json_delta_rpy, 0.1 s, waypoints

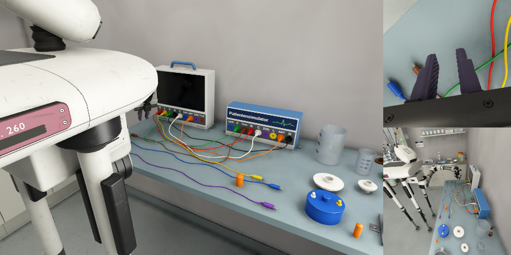R 726 313 83, 19 37 -91, 88 -47 -1, 24. Base. Camera -103 -472 535, 77 47 -42, 51 -86 -2

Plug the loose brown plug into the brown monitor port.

{"arm": {"position": {"x": -41.0, "y": 0.3, "z": -20.6}, "rotation": {"roll": 0.0, "pitch": -0.2, "yaw": 17.6}}, "base": {"forward": 0.4, "left": -0.1, "turn_left": 0.0}}
